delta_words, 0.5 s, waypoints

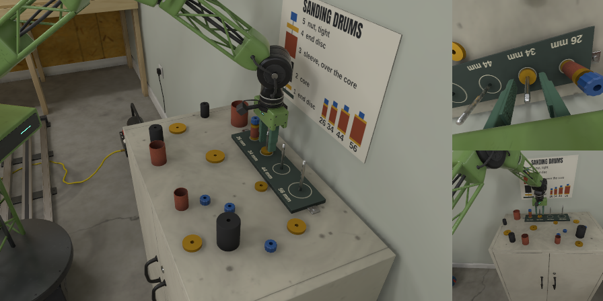R 124 621 878, 0 100 0, -39 0 92, 43. Base. Camera 656, 1 59 81, 100 -1 0

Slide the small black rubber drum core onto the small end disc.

R left 21 up 88 away 22 ccw 1 B500500500
